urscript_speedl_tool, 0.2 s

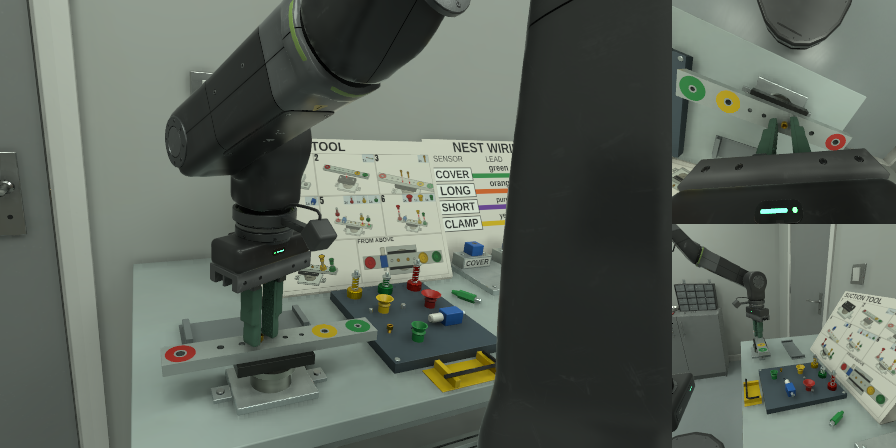R -69 280 470, 0 100 0, -63 0 -78, 18. Base. Camera 364, 2 29 96, 100 -7 0

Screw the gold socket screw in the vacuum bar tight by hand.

speedl(in_tool([-0.005, 0.000, 0.001, 0.03, 0.02, -2.21]), a=5)
rq_move(214)
set_base([0.000, 0.000, 0.00])
